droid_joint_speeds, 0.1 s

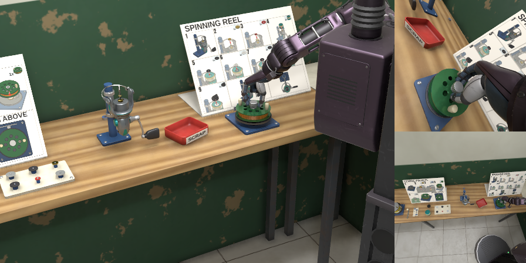R joints 94 59 -123 110 43 -41 69, 506 -229 830, -1 0 -100, 99 14 -1, 26, tips 13 20 105, 19 59 106, 5 58 105, -8 34 55, -18 33 49. Torso joints 627. Base. Camera -490 1082 1620, 60 -64 -48, -73 -68 -2

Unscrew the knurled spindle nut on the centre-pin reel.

[-0.34, -0.45, 0.46, 0.00, 0.10, -1.63, 1.72, 0.67, 0.000, 0.000, 0.000, 0.000, 0.000, 0.000, 0.000, 0.000, 0.000, 0.000, 0.000, 0.000, 0.000, 0.000, 0.000, 0.000, 0.000, 0.000, 0.00]
